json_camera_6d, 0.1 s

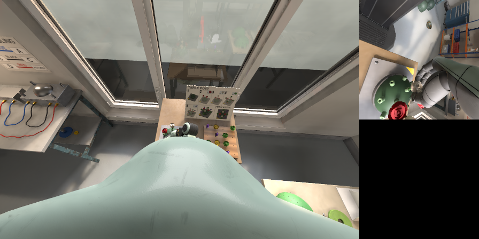R -63 134 861, -23 -11 97, -66 75 -7, 33, tips 20 29 148, 31 83 150, 8 81 150, -14 52 67. Base. Camera 943, 0 -49 -87
{"arm": {"position": [-0.063, 0.134, 0.861], "rotation": [0.713, 0.658, 0.243, -0.662, 0.746, -0.075], "gripper": 0.033, "thumb": [0.020, 0.029, 0.148], "index": [0.031, 0.083, 0.150], "middle": [0.008, 0.081, 0.150], "ring": [-0.014, 0.052, 0.067]}, "base": [0.000, 0.000, 0.000]}

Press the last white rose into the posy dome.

{"arm": {"position": [-0.063, 0.134, 0.867], "rotation": [0.713, 0.658, 0.243, -0.662, 0.746, -0.075], "gripper": 0.018, "thumb": [0.023, 0.062, 0.137], "index": [0.029, 0.066, 0.146], "middle": [0.007, 0.065, 0.143], "ring": [-0.014, 0.052, 0.067]}, "base": [0.000, 0.000, 0.000]}
